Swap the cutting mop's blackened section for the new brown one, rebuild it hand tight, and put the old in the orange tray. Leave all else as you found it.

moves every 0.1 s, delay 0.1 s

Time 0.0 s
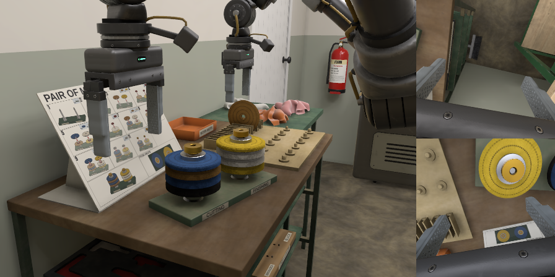C516 R517544503500600500456500410110e564462544 L468538377500600500456500410110e521460344

hold
R500497500 L500497500
R500490500e500491500 L500490500e500491500
R500481500e500482500 L500481500e500482500
R501476500e500476500 L501476501e500476500
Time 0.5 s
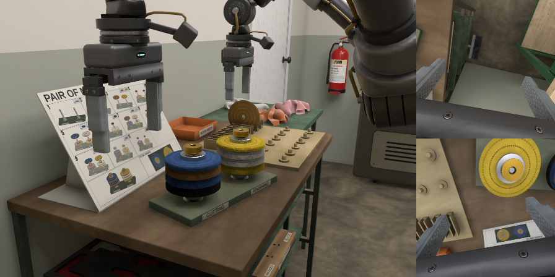C516 R517542503500600500456500410110e564461544 L468535377500600500456500410110e522459344

R501478500e500477500 L501477500e500477500
R500484500e499482501 L501483500e499482499
R500492500 L500492500
hold
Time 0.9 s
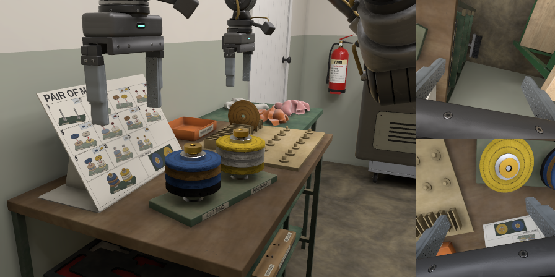C516 R517534503500600500456500410110e564452544 L469527377500600500456500410110e522450344

R500500500
hold
hold
R502500514501512502495e509494507
R503500528501526504486e516493518
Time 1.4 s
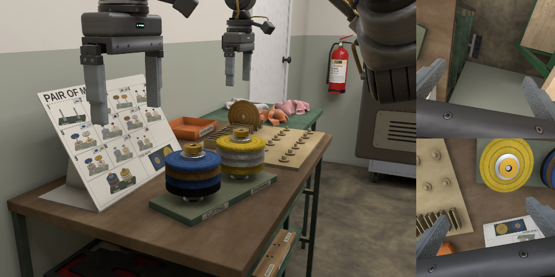C516 R517534503500600500456500410110e564451544 L468527377500600500456500410110e521449344

R505500543501539507500
R506500550500545508492
R507501554500549509500
R506501555499550510492
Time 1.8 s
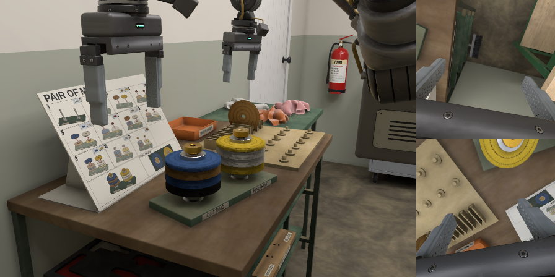C516 R519534517493600503421496439088e571450555 L468527377500600500456500410110e521449344

R506501554497550510500
R506500554496549511491e533501530
R507500554495549511500e535499526
R507499554494548512492e534504527
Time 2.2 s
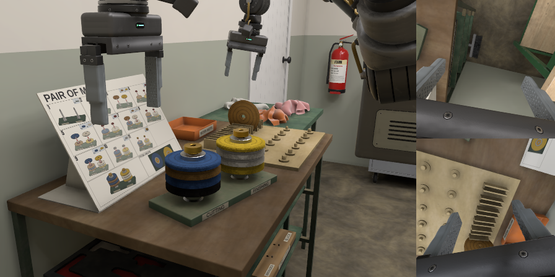C516 R522535539483598508402483504071e582454570 L468527377500600500456500410110e521449344

R507500554492549513500e532513531
R506500555491549514492
R506501554490548514500
R506501552489545514495
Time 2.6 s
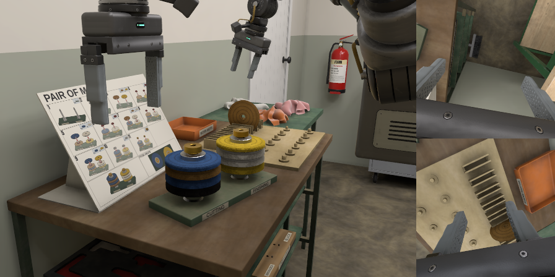C516 R525534561473595513430471565055e596457581 L469527377500600500456500410110e521449344

R506500546490540513500
R505499538491533511500
R502499521495519507500
R500500508
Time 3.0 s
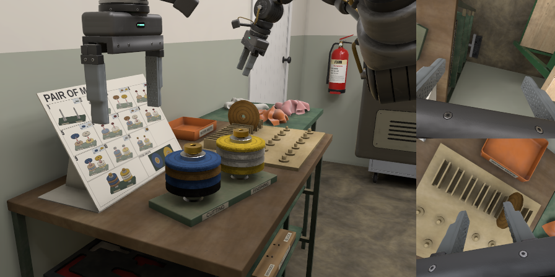C516 R527535579465592517481475595050e607465590 L469527377500600500456500410110e521449344

hold
hold
hold
hold
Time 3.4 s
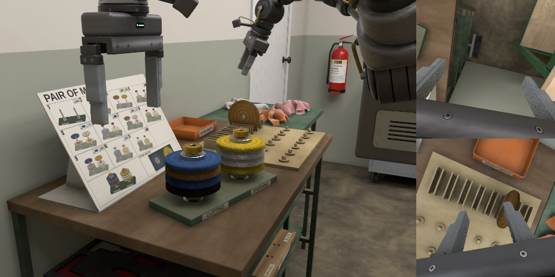C516 R527535581463591518488476596050e608466591 L468527377500600500456500410110e521449344

hold
hold
L499500499501502501500
L499500497503504501500
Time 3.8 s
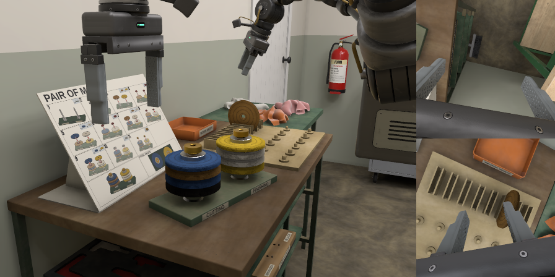C516 R527535581463591518488476596050e608466591 L469527377500600500456500410110e521449344

L499500496505505502500
L498500495507507503500
L497501495508509504500
L497502495509511505500
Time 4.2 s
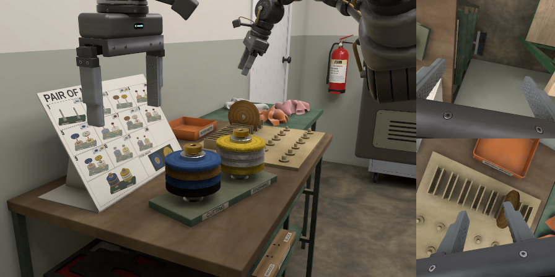C516 R527535581463591518488476596050e608466591 L468527376498600506450504414110e523452339

L496502496510513507500
L495503497512516508500
L495504498513518510500
L494505501514519512500
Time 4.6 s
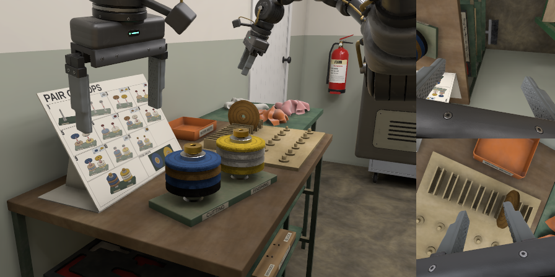C516 R527535581463591518488476596050e608466591 L466528374492597521435511425110e527460329

L493506505514521514500
L492507508514522515500
L492508513515523516500
L492510518515523517500
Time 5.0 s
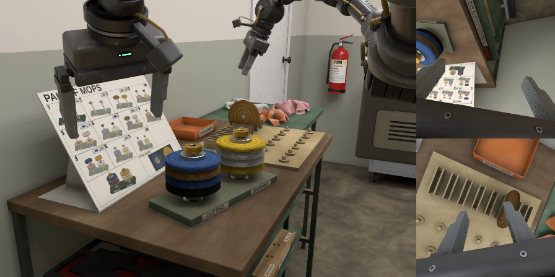C516 R527535581463591518488476596050e608466591 L464530376484589543415510449110e530475317

L493512522514522517500
L495513528513522517500
L497513535512523517500
L498513541512523517500e480548505
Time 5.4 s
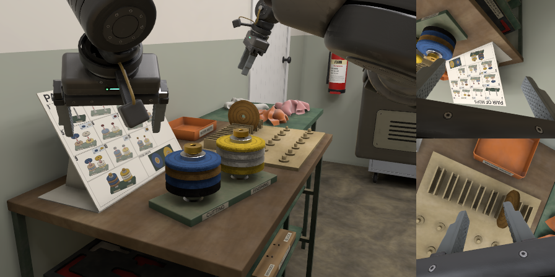C516 R527535581463591518488476596050e608466591 L461535384483574565402496479110e528497311

Re500496498 L500512548511524517500e475548511
L502509555511525517500e469546518
L504503562510526518500e465536525
L508499567509527520500e463529530
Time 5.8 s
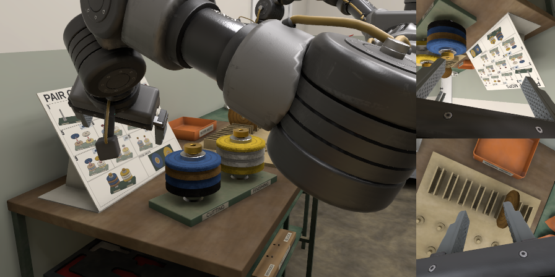C516 R527534581463591518488476596050e609465591 L461539402491559580404474509110e519516315

L512492571509529522500e460521536
L517488573508529523500e459515541
L522484574507530525500e457505546
L527483572506530526500e459495548
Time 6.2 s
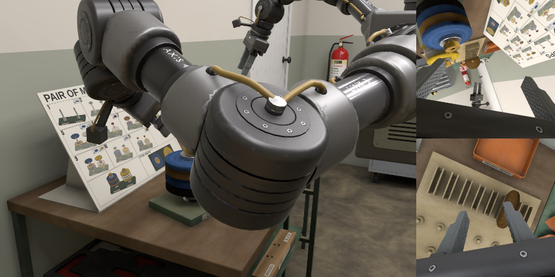C516 R527535581463591518488476596050e609465591 L466537430509549587426445539110e503525329

L531484567504530526500e462486550
L535486561502529525500e465477550
L537491552499528523500e471470548
R501500500 L536498542495526521500e476464546
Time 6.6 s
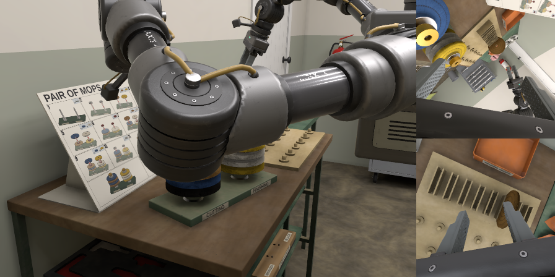C516 R527535581463591518488476596050e609465591 L478531457527550582470424557110e488521349

L534506531492524520500e483460543
L530511521489522519500e488456540
L524514511487519517500e493456535
L518515503485517516500e498453534
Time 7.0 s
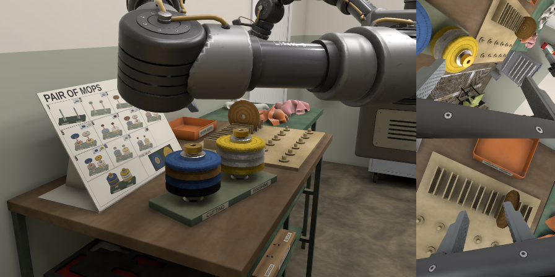C516 R527535581463591518488476596050e609465591 L492533471537566565513427567110e481505367

L511515497484515516500e502452531
L506514492484513516500e506453528
L501511488485511515500e509455524
L497507485485510514500e511457521
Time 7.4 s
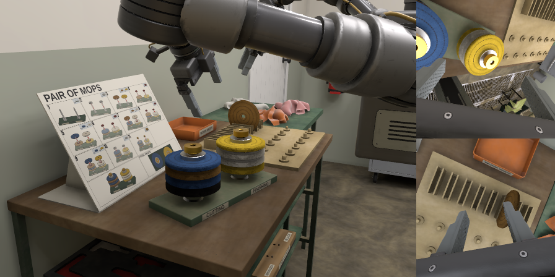C516 R527535581463591518488476596050e609465591 L497539470531585542543448574110e481487379

L493505482486508514500e514459520
L490503481486507513500e515463517
L489500481487505511500e515467515
L489498482489504510500e515470513
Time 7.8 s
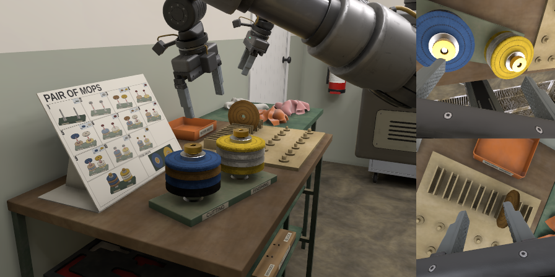C516 R527535581463591518488476596050e609465591 L494541464518596521559472576110e486471386

L490497482490503509500e514474510
L490496484491503508500e513478509
L491496486492502506500e512481508
L493496489494501505500e510485506
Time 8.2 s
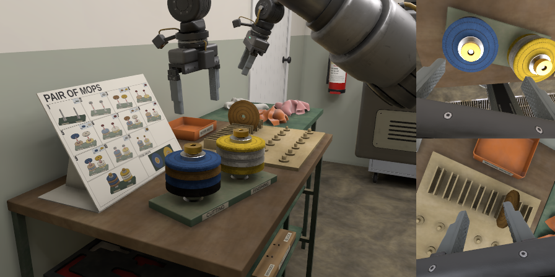C516 R527535581463591518488476596050e609465591 L490540457506600507566491575110e492461391

L495496491496501504500e508489504
L497498494497501503500
L498499497
hold
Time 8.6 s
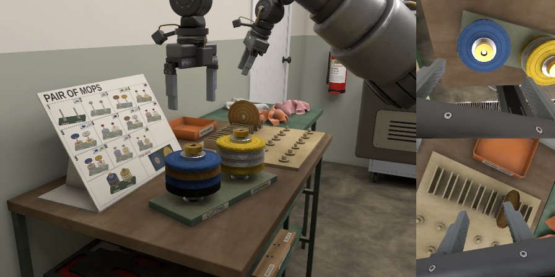C516 R527535581463591518488476596050e609465591 L488539454501600501567499574110e495456392

hold
hold
L500509500500519500483
L501519499500539500465
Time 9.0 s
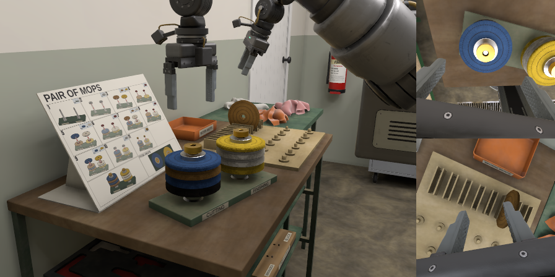C516 R527535581463591518488476596050e609465591 L488539453500600500567500574110e495456393

L500526499500551500500
L500526500500553500460e494508504
L500525500500553500466e495507505
L501523500500549500500e496506505
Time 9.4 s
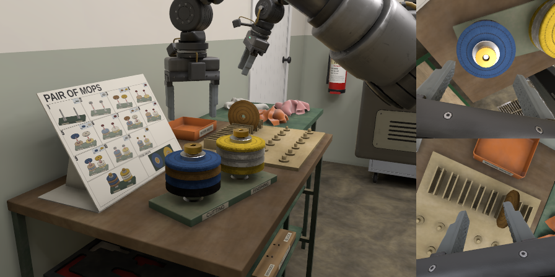C516 R527535581463591518488476596050e609465591 L488548453500600500597500523077e493459394

L500514500500531500500
L500506500500513500500
hold
hold
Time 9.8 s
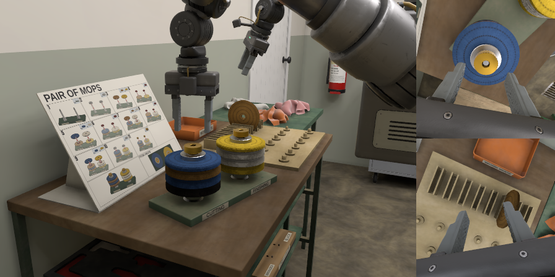C516 R527535581463591518488476596050e609465591 L488554453500600500597500477058e491461395

hold
L500507500
L500515499
L500521499
L500522499
